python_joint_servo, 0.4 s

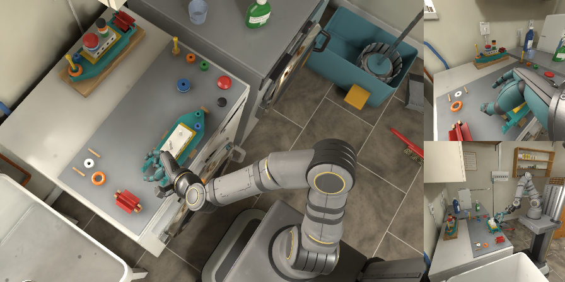R joints 64 29 79 137 56 -44 3, 506 49 152, 59 42 -69, 56 -83 -3, 27, tips 13 12 105, 13 67 105, 5 37 62. Torso joints 578. Base. Camera 244 220 1264, 14 -28 -95, -82 -57 5
arm.servo_j([1.122, 0.500, 1.386, 2.396, 0.971, -0.769, 0.049])
arm.gripper.move(0.027)
arm.move_thumb(0.013, 0.012, 0.105)
arm.move_index(0.013, 0.067, 0.105)
arm.move_middle(0.005, 0.037, 0.062)
torso.move(0.578)
base.move(0.000, 0.000, 0.000)

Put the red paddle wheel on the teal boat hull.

arm.servo_j([0.410, 0.744, 1.099, 2.132, 1.296, -1.365, 0.196])
arm.move_thumb(0.013, 0.012, 0.104)
